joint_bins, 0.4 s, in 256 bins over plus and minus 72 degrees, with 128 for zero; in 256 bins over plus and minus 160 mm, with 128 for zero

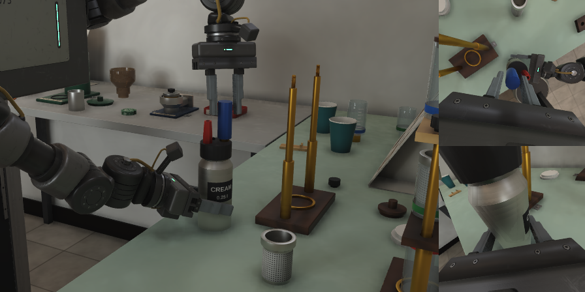R joints 74 23 -124 97 24 -23 -103, 582 24 46, 56 76 -34, 81 -59 0, 65. L joints 112 6 -105 82 -71 18 -56, 589 35 232, 13 -13 -98, -69 -73 0, 36. Torso joints 709. Camera 1044 -827 454, -46 84 -29, 88 48 2

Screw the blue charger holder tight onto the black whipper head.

128 128 128 128 128 128 128 129 135 114 107 111 131 153 174 83 129
